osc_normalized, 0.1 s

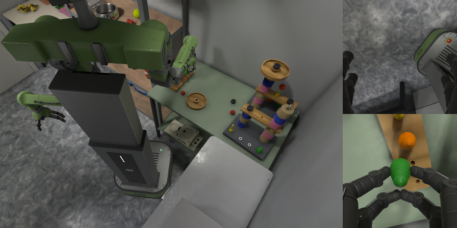R 556 -316 830, 1 0 -100, 73 68 1, 24, tips 18 -19 147, 18 21 146, -18 6 142, -18 -5 141. L 12 509 842, 0 0 -100, 51 -86 0, 126, tips 18 74 147, 18 -74 147, -18 -74 147, -18 74 147. Base. Camera -546 -357 1942, 53 9 -84, 12 -99 -3

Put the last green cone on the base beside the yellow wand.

[-0.125, -0.058, 0.048, 0.000, 0.000, 0.000, 0.86, 0.000, 0.000, 0.000, 0.000, 0.000, 0.000, 0.000, 0.000, 0.000, 0.000, 0.000, 0.000, 0.000, 0.000, 0.000, 0.000, 0.000, 0.000, -1.00, 0.000, 0.000, 0.000, 0.000, 0.000, 0.000, 0.000, 0.000, 0.000, 0.000, 0.000, 0.000, 0.000, 0.000, 0.000]
